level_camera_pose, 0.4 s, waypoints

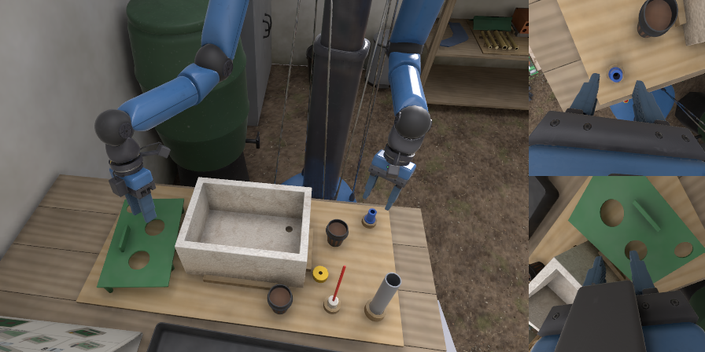R -306 687 483, 5 96 -27, -79 21 58, 40. L 283 744 556, -20 94 -26, -80 0 60, 52. Base. Camera 850, -2 76 65, 100 2 0
R424672371505596473421521558040 L571686389480594474420500560052 B500500500

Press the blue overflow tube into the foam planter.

R408677372500595469400502505040 L571686389480595474420500560052
